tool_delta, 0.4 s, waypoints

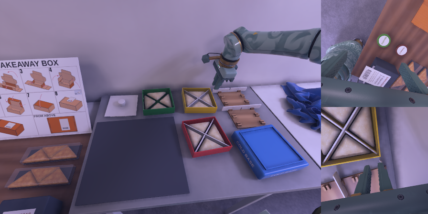R 253 397 530, -2 99 17, -10 -17 98, 16. L -463 316 -68, 1 100 -1, -35 1 94, 110. Base. Head -21 46. Camera 471, 0 71 70, 100 0 0

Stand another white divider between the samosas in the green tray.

R438515515498499501500 B500500500 E501500
